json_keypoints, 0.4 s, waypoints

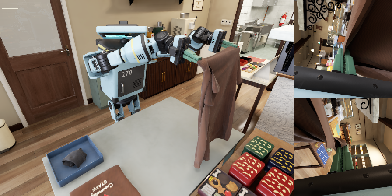R 738 -160 1455, 98 -11 -15, 15 -2 99, 2. L 739 168 1451, 99 -1 -15, -15 1 -99, 3. Base. Camera 1071 -711 1649, -64 57 -51, 66 75 0
{"right": {"points": [620.1, -146.7, 1473.3, 736.3, -159.7, 1444.0, 739.6, -160.0, 1465.9]}, "left": {"points": [620.1, 168.5, 1468.2, 737.2, 167.8, 1439.6, 740.4, 167.6, 1461.9]}, "base": [0.0, 0.0, 0.000]}

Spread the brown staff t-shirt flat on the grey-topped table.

{"right": {"points": [619.0, -147.2, 1474.0, 735.4, -160.3, 1446.0, 738.4, -160.7, 1465.8]}, "left": {"points": [618.9, 168.8, 1468.9, 736.2, 168.3, 1441.9, 739.1, 168.1, 1461.7]}, "base": [0.0, -0.1, 0.000]}
